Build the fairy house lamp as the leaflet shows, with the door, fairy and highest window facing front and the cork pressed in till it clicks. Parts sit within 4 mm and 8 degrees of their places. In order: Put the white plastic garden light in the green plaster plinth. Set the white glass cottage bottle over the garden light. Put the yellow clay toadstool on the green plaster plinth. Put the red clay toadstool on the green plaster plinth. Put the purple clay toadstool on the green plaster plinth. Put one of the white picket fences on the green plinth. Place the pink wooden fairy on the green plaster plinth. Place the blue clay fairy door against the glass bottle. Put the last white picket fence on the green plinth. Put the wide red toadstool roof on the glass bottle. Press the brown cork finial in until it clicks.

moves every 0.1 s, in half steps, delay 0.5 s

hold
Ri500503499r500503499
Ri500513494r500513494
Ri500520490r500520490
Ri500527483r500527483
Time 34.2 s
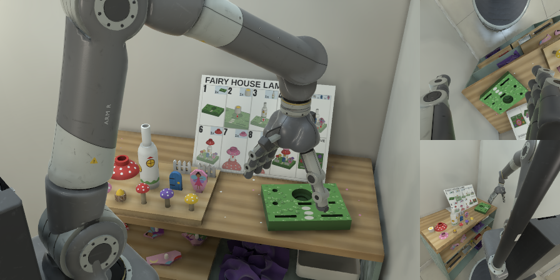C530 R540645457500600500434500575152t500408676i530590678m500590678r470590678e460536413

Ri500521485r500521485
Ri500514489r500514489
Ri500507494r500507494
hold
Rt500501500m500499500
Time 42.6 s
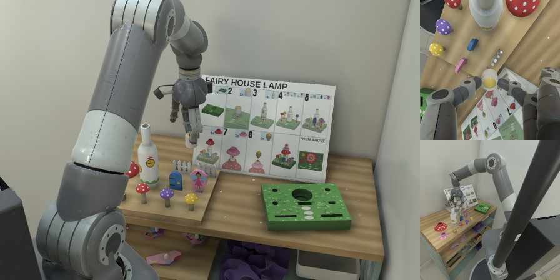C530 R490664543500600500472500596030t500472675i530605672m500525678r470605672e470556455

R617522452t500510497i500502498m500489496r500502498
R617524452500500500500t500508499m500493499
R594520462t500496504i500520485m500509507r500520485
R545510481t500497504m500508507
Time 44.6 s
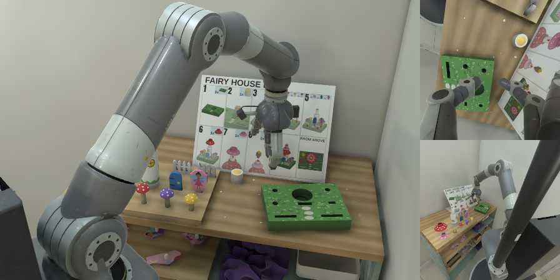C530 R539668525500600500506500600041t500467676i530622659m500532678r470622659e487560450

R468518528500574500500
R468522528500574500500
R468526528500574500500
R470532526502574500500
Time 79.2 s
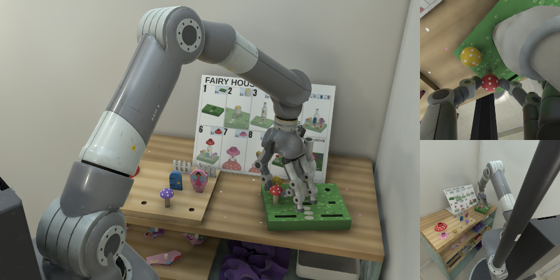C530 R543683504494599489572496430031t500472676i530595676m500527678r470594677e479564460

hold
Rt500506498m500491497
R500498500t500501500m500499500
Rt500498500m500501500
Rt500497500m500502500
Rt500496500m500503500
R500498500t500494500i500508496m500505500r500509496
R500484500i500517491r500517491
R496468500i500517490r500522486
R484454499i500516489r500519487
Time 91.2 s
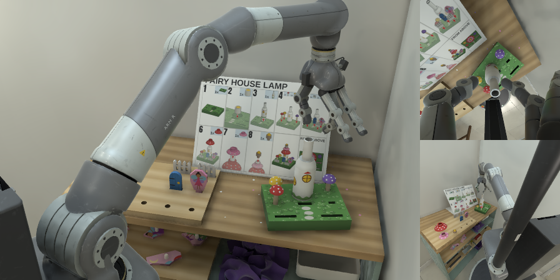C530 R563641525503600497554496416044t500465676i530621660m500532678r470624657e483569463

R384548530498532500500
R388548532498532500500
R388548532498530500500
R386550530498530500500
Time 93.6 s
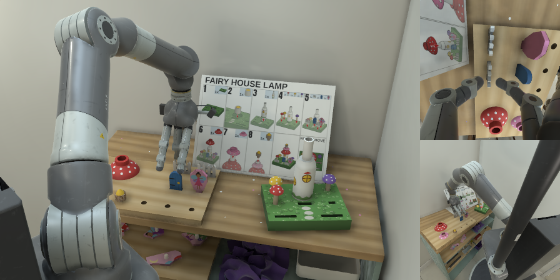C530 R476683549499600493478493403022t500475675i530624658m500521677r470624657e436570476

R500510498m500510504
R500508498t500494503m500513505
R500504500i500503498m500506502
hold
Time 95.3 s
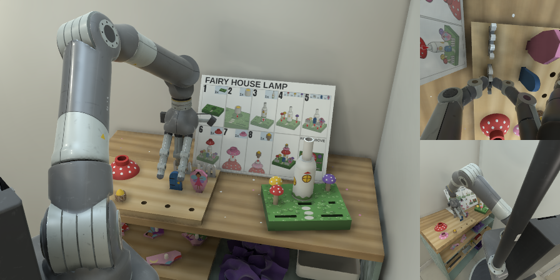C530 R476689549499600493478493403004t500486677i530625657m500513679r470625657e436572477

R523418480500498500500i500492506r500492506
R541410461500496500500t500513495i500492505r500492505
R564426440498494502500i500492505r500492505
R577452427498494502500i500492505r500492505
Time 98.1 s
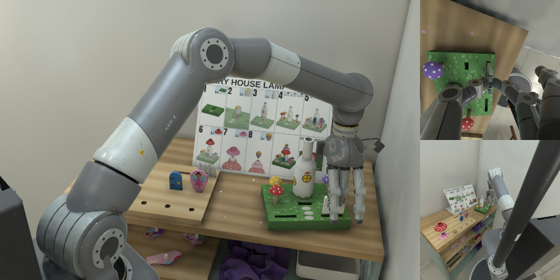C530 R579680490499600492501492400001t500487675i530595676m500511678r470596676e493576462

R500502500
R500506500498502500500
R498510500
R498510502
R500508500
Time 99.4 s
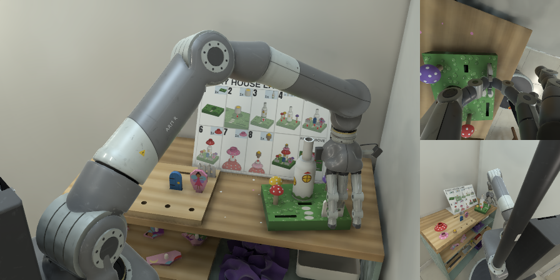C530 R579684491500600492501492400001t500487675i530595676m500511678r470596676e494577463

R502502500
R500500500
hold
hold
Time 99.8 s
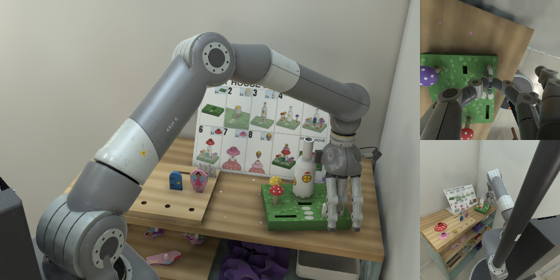C530 R579686491500600492501492400001t500487675i530595676m500511678r470596676e494578464

hold
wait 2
Rt500509496m500485494
R502498500t500503499m500496498
Rt500499500m500501500
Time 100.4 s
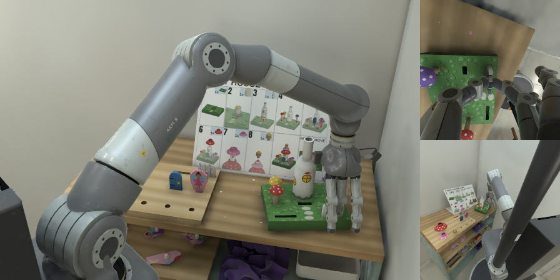C530 R579686491500600492501492400001t500487675i530595676m500511678r470596676e494578464

Rt500498500m500502500
Rt500496500m500502500
R500498500t500495500i500502499m500504500r500502499
R500486500t500495500i500515492m500505500r500515491
R498470498500498500500t500496500i500517491r500520488
R488452495500484500500i500516490m500502500r500519487
R473440488500466502500i500515489r500514490
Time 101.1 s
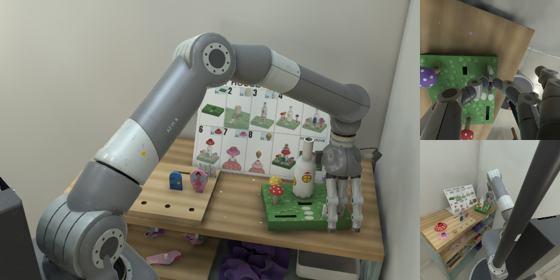C530 R579686491500600492501492400006t500485676i530595676m500514678r470596676e494578464

R444442476500448502500i500513490r500510492
R419456463498436502500r500507495
R406474466498430502500
R404486476498428502500
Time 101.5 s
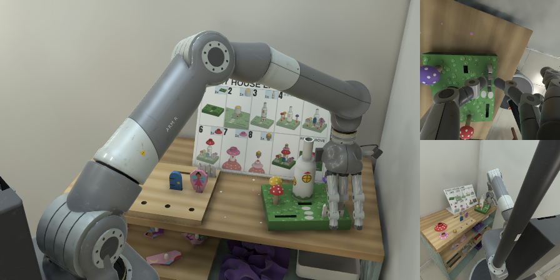C530 R579682490500600492503492400015t500480676i530609669m500519678r470611667e492574462

R407492494496428504500i500501499
R413492512496428504500
R418494526496428502500
R422492531496430502500
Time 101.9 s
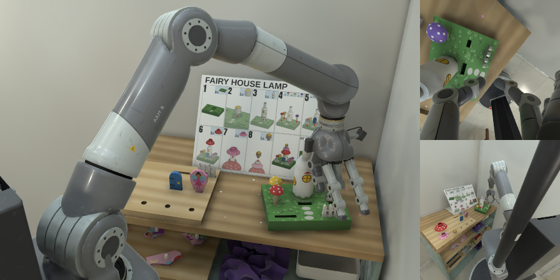C530 R565670484503600493544492410016t500479676i530623658m500519678r470624658e480557451

R426492537498430502500r500500499
R429492541498428502500
R429492545496430502500r500501499
R431492549496430500500
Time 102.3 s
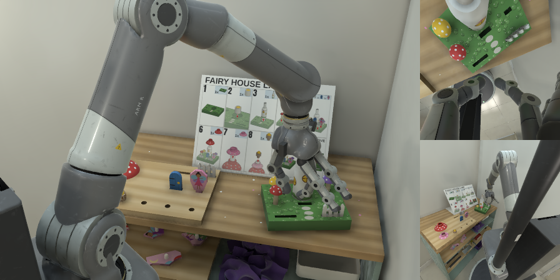C530 R545669484506600494585492448016t500479676i530624657m500519678r470624657e469547442

R433494551498428500500
R433494551498430500500
R429494553498430500500
R426498559498428500500
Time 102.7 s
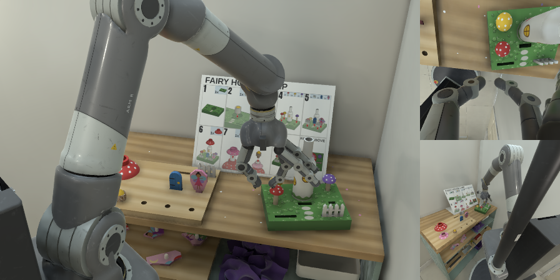C530 R528667493508600496600492502016t500479676i530624657m500519678r470624657e463544437

R422504561498428500500
R422510561498432500500
R430522557500442500500
R443534546500452500500
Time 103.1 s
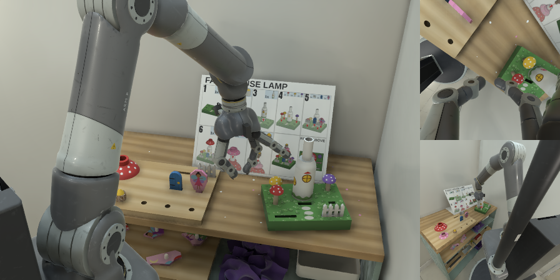C530 R513665505511599499583492555016t500479676i530625657m500519678r470625657e459543437

R466534526500468500500
R485526511502484500500
R496514502502494500500
hold
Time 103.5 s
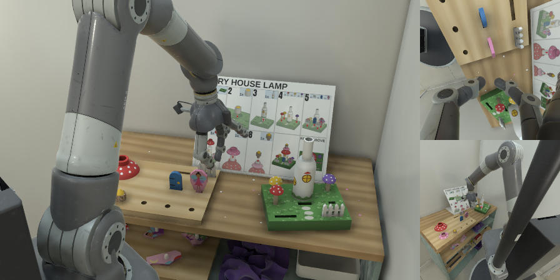C530 R496667518511599503542493590016t500479676i530625657m500519678r470625657e458544441

hold
hold
R500510498
R500522498
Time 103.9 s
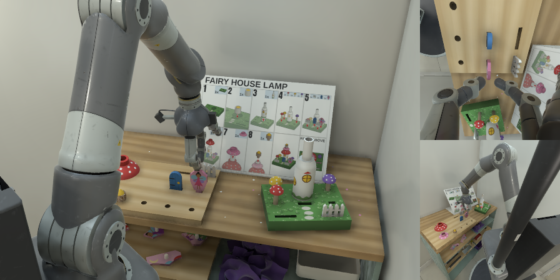C530 R489673524510599505522493597016t500479676i530625657m500519678r470625657e458546445

R500532500
R500534500
R500532498
R500524500
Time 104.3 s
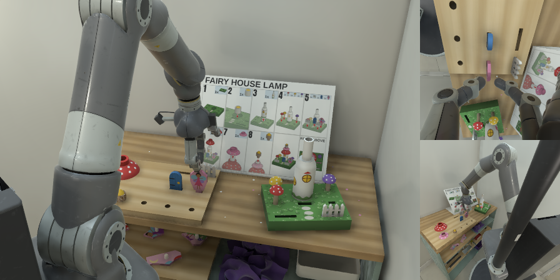C530 R489674524510599505522493597016t500479676i530625657m500519678r470625657e458546445

R500514500
hold
hold
hold
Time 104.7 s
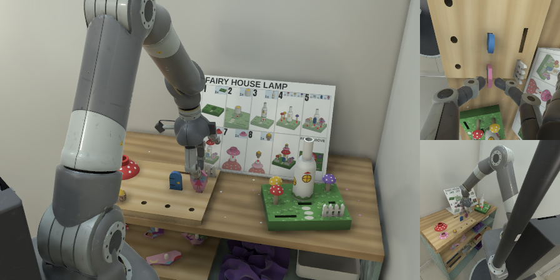C530 R489682524510599505522493597016t500479676i530625657m500519678r470625657e460548449

Rt500505500m500495500
R500502500
Rm500495500
Rt500505500m500495500
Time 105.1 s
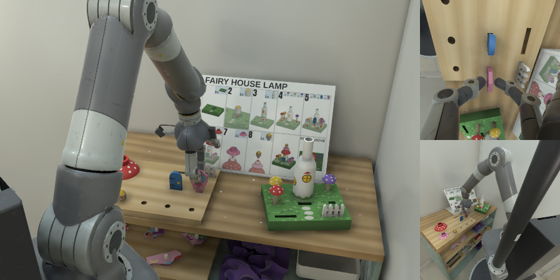C530 R489683524510599505522493597016t500479676i530625657m500519678r470625657e460549450

Rt500504500m500495500
R500496500t500501500m500498499
R500486500t500504498i500497502m500491496r500497503
R504472498t500510495i500493506m500483491r500493506
R516460493500498500500t500514493i500492506m500478489r500493506
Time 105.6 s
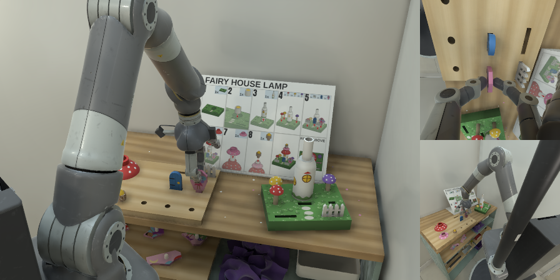C530 R489684524510599505522493597007t500484676i530625657m500514678r470625657e460549450

R535452488t500513494i500492506m500480490r500492506
R565448478500498502500i500492506m500479491r500492506
R588448466500496502500i500492505r500492506
R602448461500494500500i500492505r500492505
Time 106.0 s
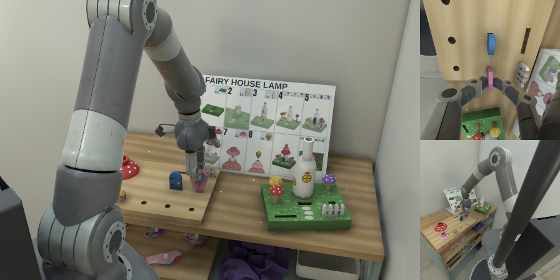C530 R489682524510599505522493597004t500485676i530622658m500512678r470624658e460548448

R606450463500494500500i500492505m500479490r500492505
R606454463498494500500i500492505r500492505
R606456461498494500500i500492504r500492505
R606456461500494500500i500492504
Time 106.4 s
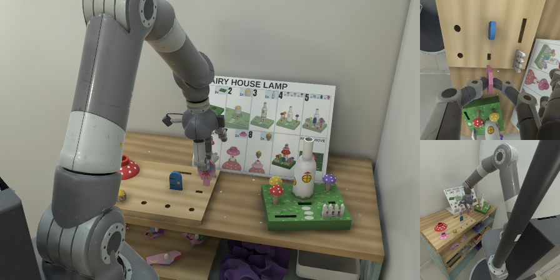C530 R500671520510599506520493598002t500486675i530613666m500511678r470614666e462545440

R608456463500494498500i500493504
R610456467500492498500
R610458471500492500500
R611456477500494500500
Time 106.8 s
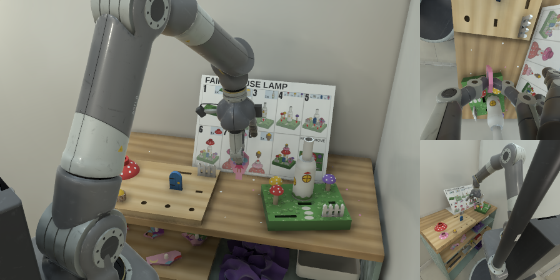C530 R523660511509599506515493599002t500486675i530603672m500511678r470604672e469544435

R609458483500494500500
R598464497500494498500
R587480510500494498500
R569516517500494498500
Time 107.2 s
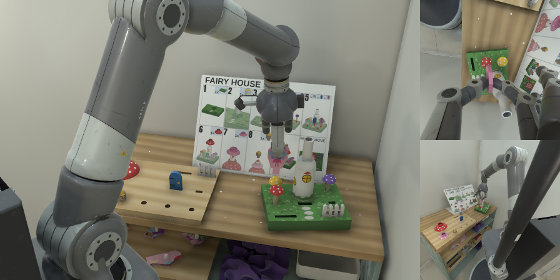C530 R547650503509599507509492599002t500486675i530595676m500511678r470600675e477546433

R553558516500496498500
R535592512500496498500
R521610509500494498500
R508606505
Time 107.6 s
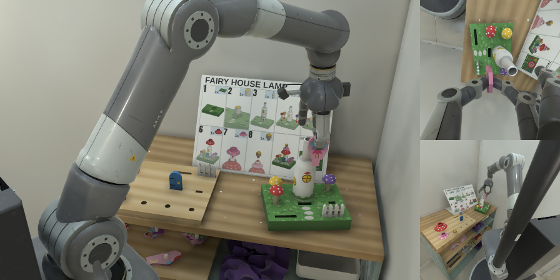C530 R570641501508599507504492600002t500486675i530595677m500511678r470599675e490554437

R502590504502498498500
R498562500502498498500
R498536500
R498516500
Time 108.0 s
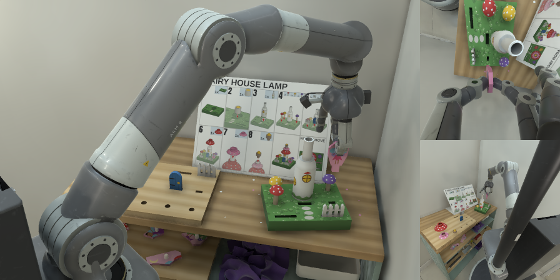C530 R581656504508599507500493600002t500486675i530595677m500511678r470599675e499564442

hold
hold
hold
R500502500
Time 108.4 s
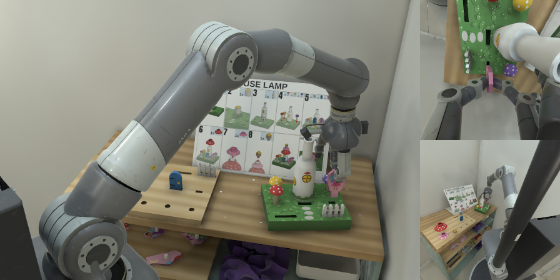C530 R582673504508599507498493600002t500486675i530595677m500511678r470599675e503568444

R498506500504498500500
R496508498506498500500
R498508498
R500510500502500500500
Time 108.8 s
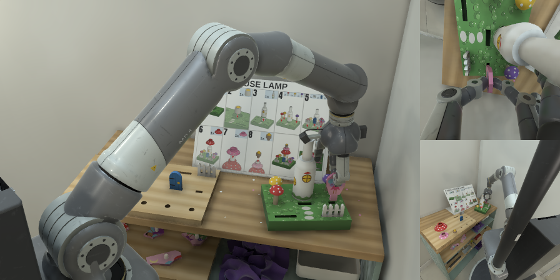C530 R582674504509599507498493600002t500486675i530595677m500511678r470599675e503568444

R500512500
R500510498
R500510500
R500512500
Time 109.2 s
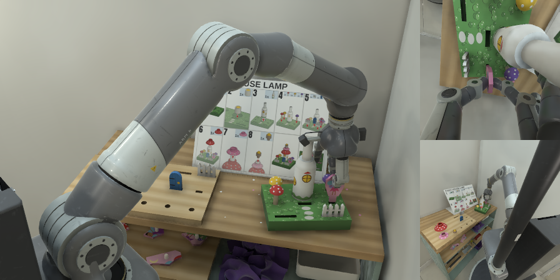C530 R581675504509599510497490599002t500486675i530595677m500511678r470599675e503568443

R500512500
R498510500
R498510500
R500510500
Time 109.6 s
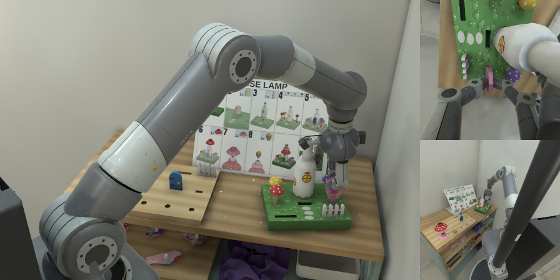C530 R581678504509599510497490599002t500486675i530595677m500511678r470599675e504568443

hold
hold
Rt500509496m500484493
R500500500t500503499m500494498
